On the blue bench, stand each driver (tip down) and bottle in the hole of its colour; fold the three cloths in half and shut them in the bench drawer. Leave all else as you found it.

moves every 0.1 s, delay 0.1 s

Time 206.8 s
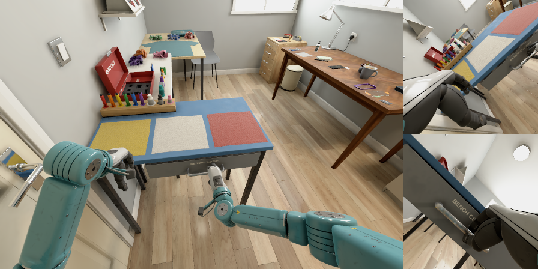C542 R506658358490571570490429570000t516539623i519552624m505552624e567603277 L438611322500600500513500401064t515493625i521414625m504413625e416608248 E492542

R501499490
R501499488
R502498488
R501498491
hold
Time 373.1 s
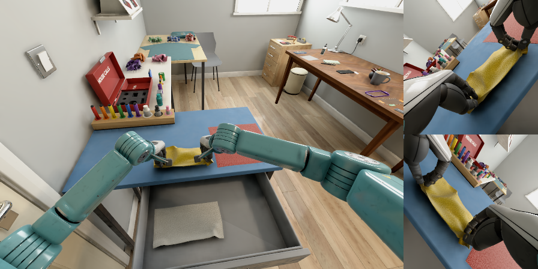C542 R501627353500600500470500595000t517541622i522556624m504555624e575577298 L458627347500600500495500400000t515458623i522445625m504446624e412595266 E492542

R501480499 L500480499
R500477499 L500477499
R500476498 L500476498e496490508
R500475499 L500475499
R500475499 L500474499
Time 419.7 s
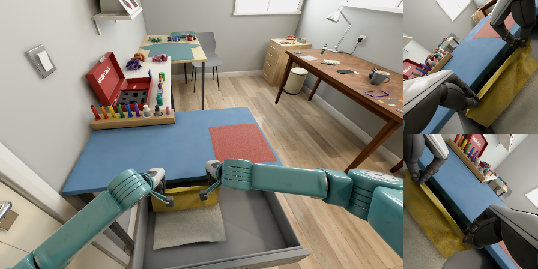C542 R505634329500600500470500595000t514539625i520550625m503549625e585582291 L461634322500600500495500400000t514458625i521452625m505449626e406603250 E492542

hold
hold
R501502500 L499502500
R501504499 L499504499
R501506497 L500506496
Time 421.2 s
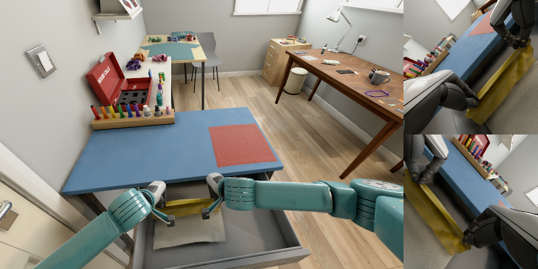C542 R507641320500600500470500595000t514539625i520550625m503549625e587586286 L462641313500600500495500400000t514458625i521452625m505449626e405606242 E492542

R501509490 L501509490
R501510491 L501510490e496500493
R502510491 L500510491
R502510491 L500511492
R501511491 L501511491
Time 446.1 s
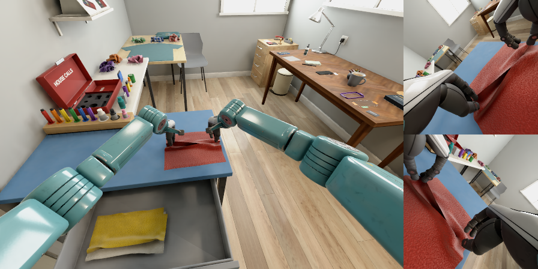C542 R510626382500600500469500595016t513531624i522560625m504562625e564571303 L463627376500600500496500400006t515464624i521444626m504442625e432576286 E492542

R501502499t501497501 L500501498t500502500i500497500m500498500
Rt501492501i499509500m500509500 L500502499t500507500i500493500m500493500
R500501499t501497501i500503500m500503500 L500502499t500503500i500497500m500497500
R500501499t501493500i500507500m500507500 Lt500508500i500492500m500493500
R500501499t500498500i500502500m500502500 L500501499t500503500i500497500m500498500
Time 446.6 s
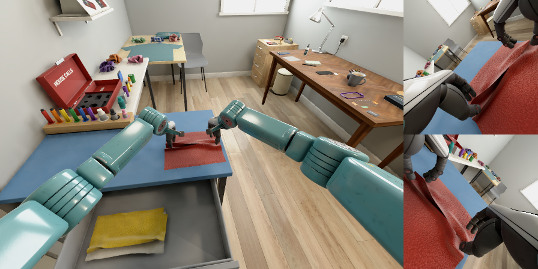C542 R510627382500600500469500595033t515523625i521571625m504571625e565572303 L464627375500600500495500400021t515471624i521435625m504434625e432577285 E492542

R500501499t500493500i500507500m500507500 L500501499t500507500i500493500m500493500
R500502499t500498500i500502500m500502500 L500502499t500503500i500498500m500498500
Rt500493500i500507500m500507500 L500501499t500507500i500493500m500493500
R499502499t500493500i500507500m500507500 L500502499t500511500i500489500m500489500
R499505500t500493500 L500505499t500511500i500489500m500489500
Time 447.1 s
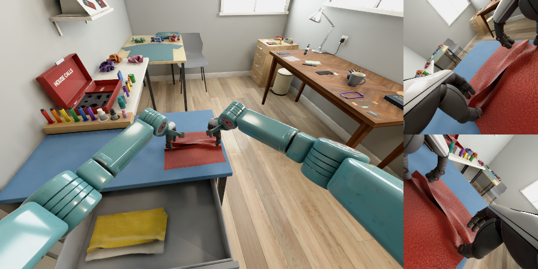C542 R510628381500600500470500595045t515517625i521577625m504577625e565572303 L464628375500600500495500400035t515478624i521428625m504428625e431577285 E492542

R500508500 L500508500
R500509500 L500509500
R501508500 L500507500
R500505500 L500505500
R500504500 L500504500
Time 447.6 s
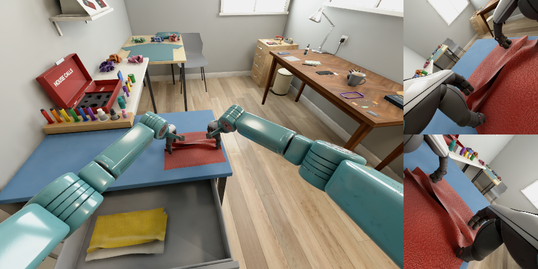C542 R510631381500600500469500595058t515510625i521583625m504583625e564574302 L464631375500600500496500400057t515489624i521417625m504417626e432578284 E492542

R500503500 L500503500
R500503500t500498500i500502500m500503500 L500503500t501503500i500497500m500497500
Rt500497500 Lm501496500
Ri500502500m501504500
Rt501497500 Lt500503500m501495500
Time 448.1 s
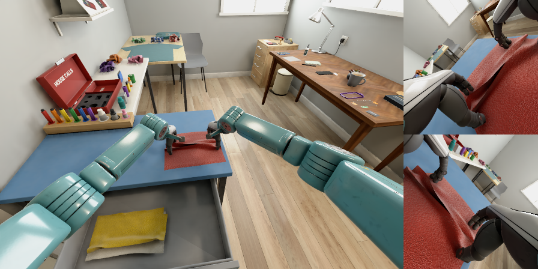C542 R510632381500600500470500595060t515510624i521585625m504584625e563574302 L464632375500600500495500400059t515490624i521415625m504417625e433578284 E492542

Rt501496500m501503500
Lt500504500
Rt501493500i500503500m500505500 Lt500506500i499496500m500495501
Lt501507500i499495500m499494501
Rt501492499 Lt501507500i499494500
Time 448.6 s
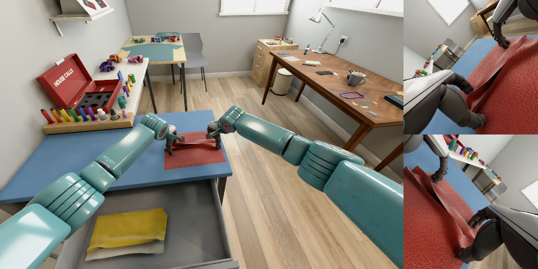C542 R510632381500600500470500595064t515508625i521587625m505588625e563574302 L464632375500600500495500400064t515493624i521414625m505413625e433578284 E492542

L500503500i500496500
Rt501492499i500503500m499505500 Lt500503500m500491500
Rm499505501 Lt500501500
Rt500498501i500505500m499507501 Lt500503500i501497500m500488500
Ri500505500m500507501 Lm500490500
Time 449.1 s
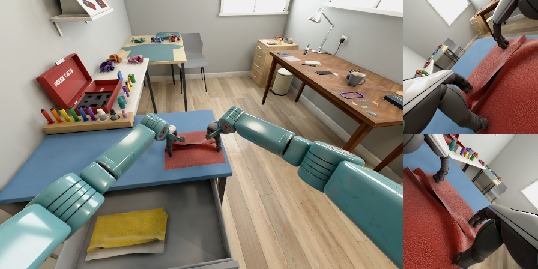C542 R510632381500600501469499595077t516499624i521590625m504591625e563574302 L464632375500600501496501400074t515498624i521409625m504408625e433578284 E492542

Rt499502501m500508501 Li500498500m500491500
Ri500501500 Lt499503500
Rt499499500i500502500m500510500 Lt499505500i500498500m500493500
Rt499498500m500511500 Lt499505500
Rt500495500i500504500m500513499 Lt500507499i500496500m500493500
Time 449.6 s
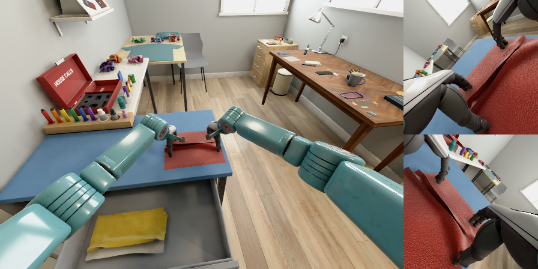C542 R510632381500600501469499595081t515499625i521595625m504595626e564574302 L464632375500600500496500400084t515502625i521405625m504400625e433578285 E492542

Rt500495500m501511499 Lt500506499
R501503500t500494499i500504500m501511498 Lt500508498i500495500m500493500
Rt500493499i500503500m501507499 Lt500507499
Rt500493498m500499500 Lt500504499
Rm500494501 Lt500498501m499495500
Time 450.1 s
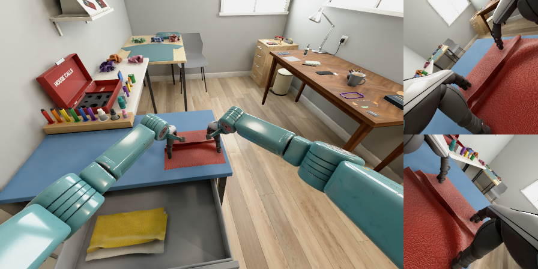C542 R510632381500600500469500595096t515491624i522601626m505609624e563574302 L464632375500600501496501400096t515512623i521399625m504397625e432579284 E492542

Rt501495498i499503499m499495501 Lt501498501i500498500m499494500
Rt500498500i499504499
Rt500501501
Rt500503501i500501500m500497501 Lm500495499
Rt500499500i500501500m500500501 Lt500502499i500497499m500493499
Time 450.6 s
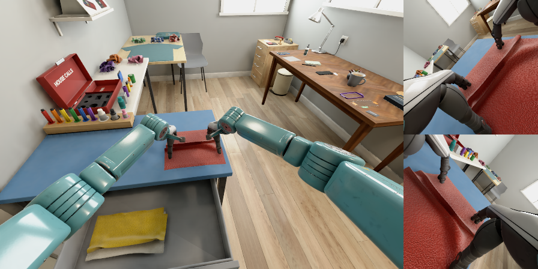C542 R510632381500600501469499595096t515488623i521605624m504606625e564574302 L464632375500600501495501400096t515510624i521397625m504395626e433579284 E492542

Rt500499500
Lt500503499m500494499
Rm499500501
Lt500501500m500497500
Lm501498500
Rm499501500 Lm501499500
Lm501500500
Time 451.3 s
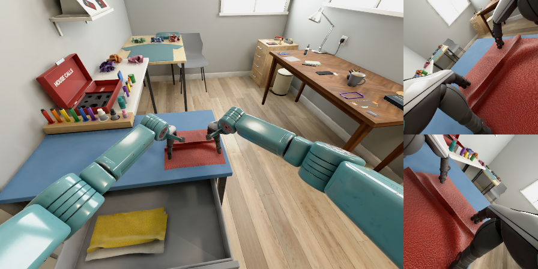C542 R510632381500600501469499595096t515488623i521604625m504605626e564574302 L464633375500600501496501400096t515513623i521394624m504390625e433579284 E492542

Lm500501500
hold
Lm500502500
Rm500502500
Lm500503501
hold
R501499501 L500498500m500504501
R501495501t500501500i500499500m499501499 L500494500t500498501i500501501m500505501
R501491501t500503501i500498501m500499500e502492503 L500491500t500495501i500503501
R500488500t500510503i500493502m500494500 L500489500t500489503i500507502m500503500
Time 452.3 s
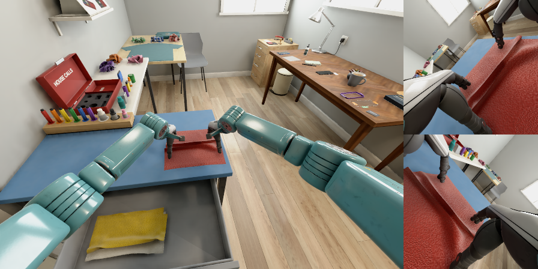C542 R510631381500600500469500595096t515489623i521602625m504607625e564574302 L464631375500600500496500400096t515512623i521395624m504395626e432578284 E492542

R499489500t500504501i501500500m500497500 L500488500t500496501i500502501
R499490501t500503501i500502500m500501500 L501489501t500497501m500500499
R499492501t500507501i500499500m500499500 L501493502t500504499i500495499m500500499
Rt500501500i500498500m500496500 L501497502t500498499i500500499m500505500
R499500501t500501499i500499499 L501500502
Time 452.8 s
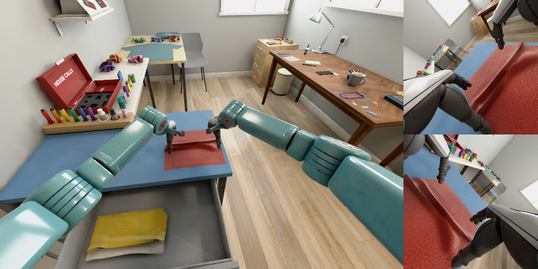C542 R510626381500600500469500595088t515498626i521598627m504603625e565571303 L464626375500600500496500400094t515507625i521399626m504397625e431577285 E492542

Rt500499499i500502499m500495500 L501500502i500504500m500506501
R499500501t500502499i500498498m500495500 L501500502t499496500i500504500m500505500
R500500501t500503500i500498498m500495500 L501500502t499494500i500505500m500505500
R500500501t500504500i500497498m500495500 L502500502t500494500i500504500m500505500
Rt500504500i500500499m500495500 L501500502t500495500i500504500m500505500
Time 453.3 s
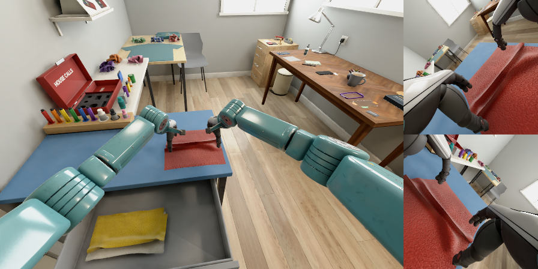C542 R510626382500600500469500595078t515500625i521592626m504594625e564571303 L465626376500600500496500400077t515498624i521406626m504406625e433575286 E492542

R499500501t500504500i500496500m500495500 L501500502t500495500i500504500m500505500
Rt500504500m500495500 L501500502t500495500i500504500m500505500
R499500501t500504500i500496500m500495500 Lt500495500i500504500m500505500
R500500501t500505500i500496500m500495500 L501500502t500495500i500504500m500505500e500496502
R500500501i500496500m500495500 L501500502t500495500i500504500m500505500e499494503
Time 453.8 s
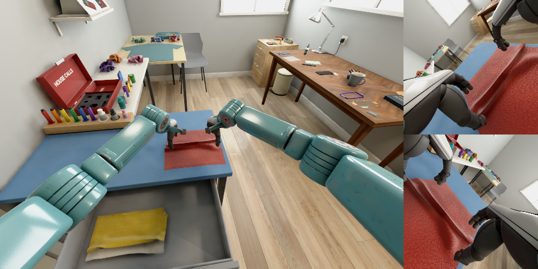C542 R509626382500600500470500595067t515505625i521588626m504587625e564571304 L465626377500600500495500400064t515492624i521412626m504413625e434575286 E492542

R500500501t500505500i500496500m500495500 L501500502t500496500i500505500m500505500e500494503
R499500501i501496500m500495500 L501500502t500496500i500504500m500505500e501495502
R499500501t500505500i501496500m500495500 L502500501t500496500i500504500m500505500e502496502
Ri500495500m500495500 L501500501t500496500i500505500m500505500e501496502
R500500501t500504500i500495500m500495500 L501500502t500496500i500505500m500504500e501495502
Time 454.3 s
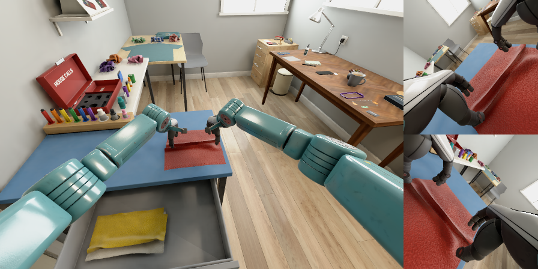C542 R509626383500600500470500595054t515512625i521581626m504580625e563571304 L466626378500600500496500400051t515486624i521418626m504421625e435572288 E492542

R499500501t500504500i500495500 Lt500497500i500505500
R499500501t500504500 Li500502500
Rt500502500m500499500 Lt500501500
Rt500506499i500495499m500497499 Lt500499500i500502500m500501500
Rt500503500i500497500m500497500 Lt500493499i500506499m500503499
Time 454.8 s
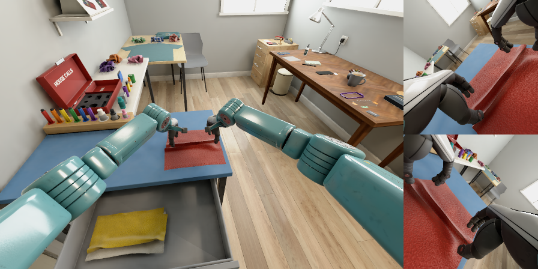C542 R509626383500600500470500595044t515517625i521576626m504575625e562570304 L466626379500600500495500400044t515483624i521423626m504424625e435570288 E492542

Rt500504500i500497500m500499500 Lt500497500i500504500m500503500
Rt500499500i500501500 Lt500496500i500503500m500502500
Rt500502500i500498500m500499500 Lt500501500i500499500m500500501
Rt500508499i500495499m500497499 Li500501500
Rt500503500i500497500m500497500 Lt500494499i500505499m500503499
Rt500504500i500498500 Lt500498500i500503500m500503499
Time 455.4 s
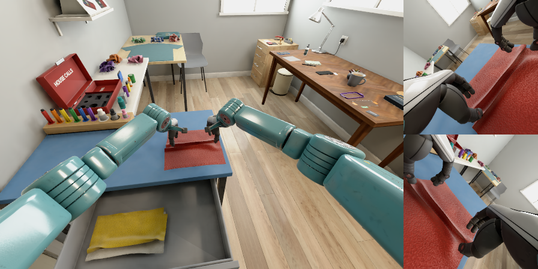C542 R509626383500600500469500595031t515524624i521570625m504572625e562570304 L466626379500600500496500400037t515479624i521428625m504427626e435570288 E492542

Rt500498501i500501501m500501501 Lt500496500i500502500
Rt500499500m500499500 Lt500502501i500499501m500500501
Rt499500500i500499500 Lt500499500i500501500m499500500
Rt500503500m500499500 Lt500501500i501500500
Rt500507499i500495499m500498500 Lt500498500i500502500m500501500
Rt500502500i500498500m500497500 Lt500492499i500505499m501503500
Rt500503499i500497499m500498499 Lt501485497i499510498m501505499
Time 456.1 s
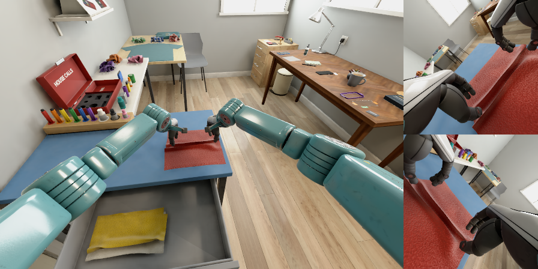C542 R509626383500600500469500595027t515527624i521568625m504570625e562570304 L466626379500600500496500400031t515476624i521431625m504429625e435570288 E492542

Rt500498500i500501500m500499500 Lt500500501i500501500m500502500
Lt500505501i500497501
hold
hold
R500501500 L500501500
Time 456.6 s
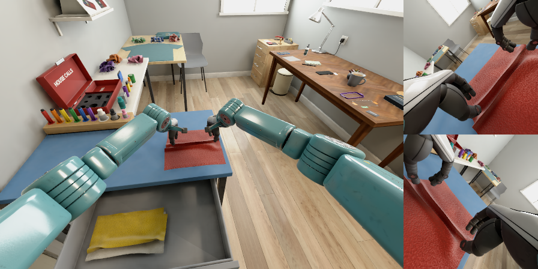C542 R509626383500600500469500595025t515527624i521567625m504568625e562570304 L466626379500600500496500400025t515473624i521434625m504432625e435570288 E492542

R500503500 L500503500
R500506500 L501506500
R500508500 L501508500e502498501
R500509500 L500508500e501497501
R500508500 L498508500e501498501
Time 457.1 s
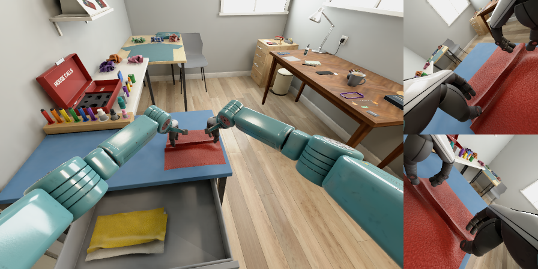C542 R509628383500600500469500595026t515527624i521567625m504568625e562571304 L466629378500600500495500400026t515474624i521433625m504432625e436570288 E492542

R500507500 L500507500e503499501
R501507500 L500506500e503499501
R501506500 L500505501e503499501
R500504500 L500505500e502499501
hold
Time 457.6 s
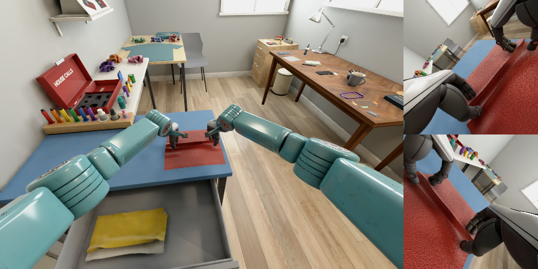C542 R509632383500600500470500595026t515527624i521567625m504568625e561573303 L466632379500600500496500400026t515474624i521433625m504432625e437570288 E492542

L500502500
R500502500
Rt500499501i500500501
Li501499500
Rt500502500i500498500m500498500
Rt500506499i500497499 Lt500494499i500503499m500501499
R500503500t501511497i500493498m500496499 Lt501489498i499507499m500503499
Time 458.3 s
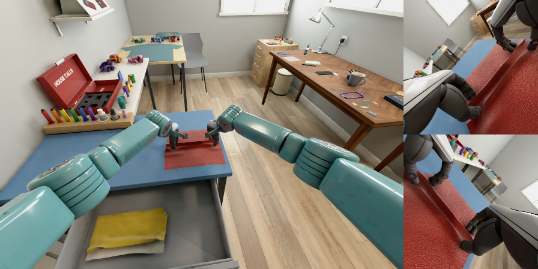C542 R509632383500600500470500595025t515527625i521566626m504567625e561573303 L466632379500600500496500400026t515474624i521433625m504432625e437569289 E492542

Rt501513497i500492498m500496499 Lt501484496i499510498m500505499
Rt501509498i500496499 L500502500
Rt500503500 Lt500494499m500503500
Rt500498501i500501501 Lt499511503i501493502m500498501
Lt499511503i501493502
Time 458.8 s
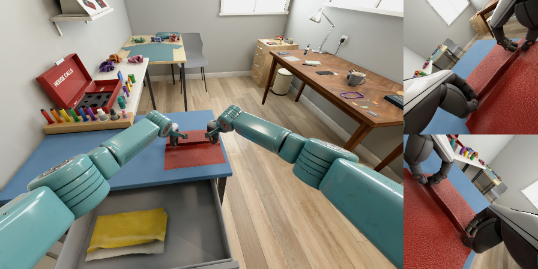C542 R509633383500600500469500595009t516537622i521560624m504563624e560573303 L466633379500600500495500400005t516459621i520442623m504437624e437569289 E492542

Rt500499500 Lt499506502i501496501m500499501
Rt500499500 Lt500497500i500501500m500501500
Rt500498501m500500501 Lt500495499i500502500
hold
Rt500502500i500498500m500498500 Lt501492498i500505499m500503500
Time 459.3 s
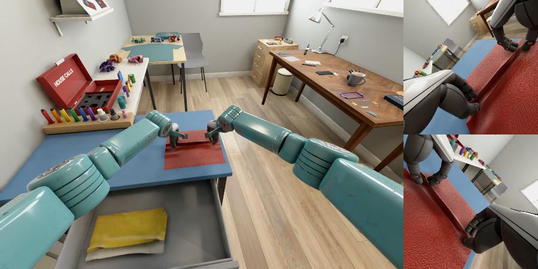C542 R509632383500600500469500595010t516536623i521560624m504562625e560573303 L466632379500600500495500400012t515465623i521440625m504436625e437569289 E492542

Rt500507498i500495499m500497499 Lt501491497i500506498m500503499
Rt501509497i500494498m500496499 Lt501489496i499508497m500505498
Lt501493498m500504499
Rt500504499 Li500504499
Li500505499
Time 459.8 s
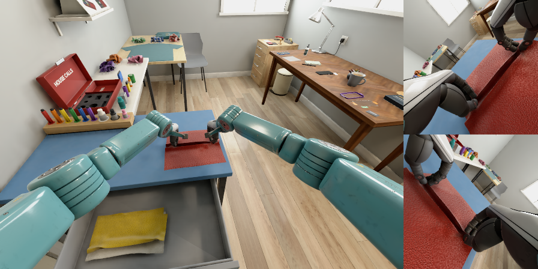C542 R509633383500600500469500595002t516541622i521557624m504559624e560573303 L466633379500600500495500400000t516457621i521443623m504441623e437569289 E492542

Rt501509497i499493498m500497499 Lt501491497i500508498m500502500
Rt501511496i499491497m500496499 Lt501490496m500503499
Li499509497
Rt501511496m500496499 Lt501489496m500503500
Lm500502500
Ri500490497m500496499 Li500510497
Rt501511496 Lt501488495m500502499
Rm500495498
Rt501512495i499490496 Li499511496m500502499
Rt500513495i499489496m500495498
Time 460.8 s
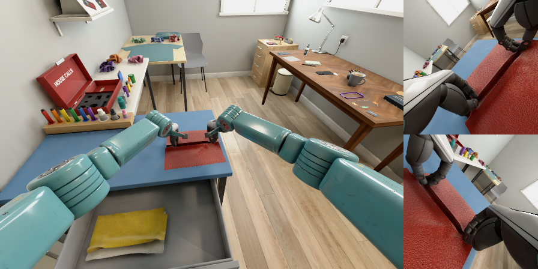C542 R509632384500600500469499595000t517542622i522556625m504556624e560573303 L466632379500600500496500400000t517458622i521444625m504445623e437569289 E492542

hold
R501502499 L500501500t501487495
R501500499 L500499500
R501498500m501495498 L500497500e496495502
R501495500 L500494500m500502500e494493503
R500493500 L500492500t501487495e494494502
R500491500 L500492500e495496501
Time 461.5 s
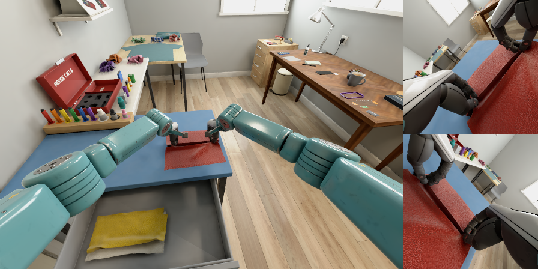C542 R509631383500600500469500595000t517542622i522556625m505555624e561572303 L466631379500600500496500400000t517457622i521444625m504446623e436568289 E492542

R500491500 L500491500t501487495i499512496
R500491500 L500491500m500502499
R500491500 L500491500i499513495
R500491500 L500491500t501486494
R500493500 L500492500
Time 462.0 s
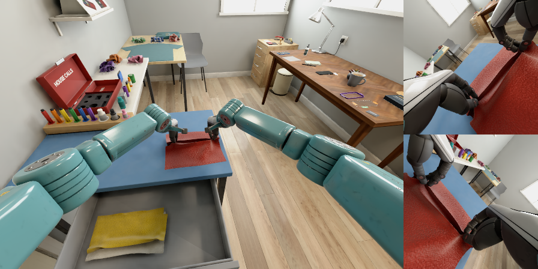C542 R509626383500600500470500595000t517542622i522556625m505555624e562571304 L466626379500600500496500400000t517457622i522444625m504447623e433566290 E492542

R500496500 L500496500
hold
hold
R500497500 L500497499
R500492499 L500493498
R500487497 L500488497
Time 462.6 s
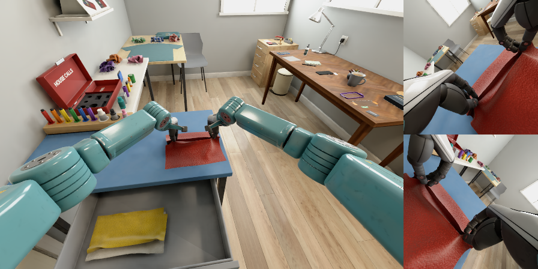C542 R509624383500600500469500595000t517542622i522556625m505555624e563570304 L466624378500600500496500400000t517456622i522444625m504447623e432565290 E492542

R501484496 L501484495
R501483497 L501482495
R500483497 L500483495
R501483496 L500483495
R501482495 L500483494
